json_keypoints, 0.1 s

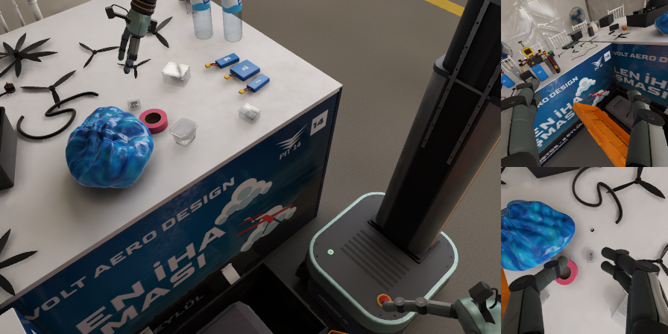R 465 -687 160, 49 -7 -87, -40 -90 -15, 50, tips 0 -34 146, 12 33 147, -12 33 147. L 513 255 183, 83 -48 -29, -56 -74 -36, 126, tips 0 75 145, 12 -74 147, -12 -74 147. Camera 826 260 862, -41 -49 -77, -76 65 -1
{"right": {"points": [406.4, -678.1, 264.3, 478.8, -655.1, 165.1, 450.8, -717.9, 154.5], "thumb": [0.0, -33.9, 145.7], "index": [11.5, 32.7, 146.6], "middle": [-11.5, 32.7, 146.6]}, "left": {"points": [413.8, 312.7, 218.4, 472.1, 200.7, 156.8, 553.9, 309.5, 209.8], "thumb": [0.0, 75.2, 145.4], "index": [11.5, -74.1, 146.5], "middle": [-11.5, -74.1, 146.5]}}

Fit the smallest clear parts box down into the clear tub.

{"right": {"points": [406.6, -678.3, 240.8, 479.0, -655.1, 141.6, 450.9, -718.2, 131.0], "thumb": [0.0, -34.2, 145.7], "index": [11.5, 33.0, 146.7], "middle": [-11.5, 33.0, 146.7]}, "left": {"points": [413.1, 313.3, 195.5, 471.5, 201.2, 134.1, 553.3, 310.0, 187.1]}}
